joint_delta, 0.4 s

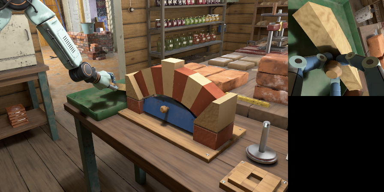R joints 15 33 113 138 41 -99, 620 -70 86, 84 21 -51, 45 -78 43, 11, tips 0 -15 144, 9 4 140, -14 6 144. Torso joints 236. Base. Camera -78 -928 454, 68 63 -37, 67 -75 -4

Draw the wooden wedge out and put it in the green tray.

R500619479582632396489t499505499i497498499m507496498 B500500500
